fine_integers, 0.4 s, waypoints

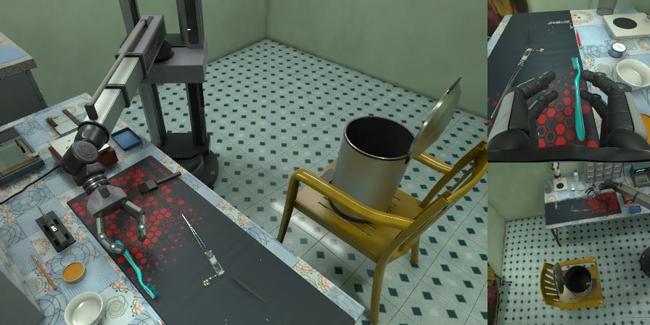R 1036 115 772, 64 55 -54, 65 -76 0, 37, tips 18 -27 147, 18 26 147, -18 26 147, -18 -27 147. Camera 1501 386 1457, -74 1 -68, 1 100 0
103616,11476,77152,-23395,-8641,-12837,3679,1842,-2652,14683,1842,2627,14660,-1842,2635,14699,-1842,-2654,14695

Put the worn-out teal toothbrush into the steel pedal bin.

103902,9714,77116,-23409,-8613,-12880,3662,1842,-2607,14678,1842,2636,14654,-1842,2644,14693,-1842,-2664,14689
